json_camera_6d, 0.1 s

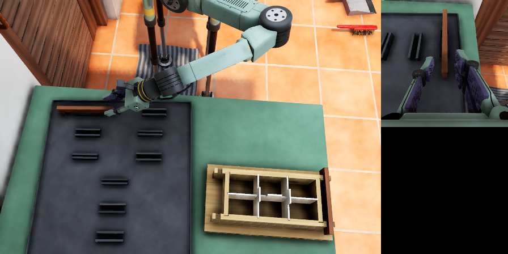R -253 -69 1083, -79 23 57, 0 -93 38, 38. Base. Camera 1048, 2 -38 -93
{"arm": {"position": [-0.253, -0.069, 1.083], "rotation": [-0.613, -0.298, -0.731, -0.001, -0.926, 0.378], "gripper": 0.038}, "base": [0.000, 0.000, 0.000]}

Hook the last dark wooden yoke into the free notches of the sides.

{"arm": {"position": [-0.253, -0.062, 1.100], "rotation": [-0.614, -0.298, -0.730, -0.002, -0.925, 0.380], "gripper": 0.038}, "base": [0.000, 0.000, 0.000]}
